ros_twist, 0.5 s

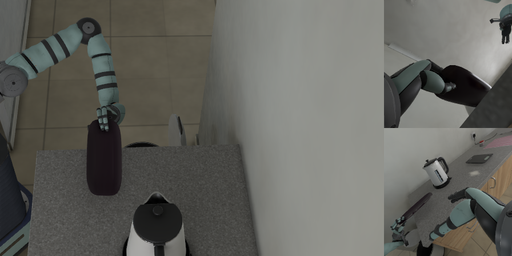R 459 -79 1110, 6 90 -43, 95 -18 -25, 81, tips 13 -10 103, 18 89 104, 3 90 105. L 531 292 963, 73 -66 17, 23 1 -97, 0, tips 14 -34 104, 16 -47 103, 4 -43 105. Camera 1292 -364 2316, -34 50 -80, 77 64 7

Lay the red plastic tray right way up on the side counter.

right_twist: {linear: {x: 0.000, y: 0.000, z: 0.000}, angular: {x: 0.00, y: 0.00, z: 0.00}}
right_gripper: {position: 0.081}
right_thumb: {thumb_x: 0.000, thumb_y: 0.000, thumb_z: 0.000}
right_index: {index_x: 0.000, index_y: 0.000, index_z: 0.000}
right_middle: {middle_x: 0.000, middle_y: 0.000, middle_z: 0.000}
left_twist: {linear: {x: 0.010, y: -0.021, z: -0.073}, angular: {x: 0.11, y: 0.20, z: -0.06}}
left_gripper: {position: 0.000}
left_thumb: {thumb_x: 0.000, thumb_y: 0.000, thumb_z: 0.000}
left_index: {index_x: 0.000, index_y: 0.007, index_z: -0.003}
left_middle: {middle_x: 0.000, middle_y: 0.000, middle_z: 0.000}
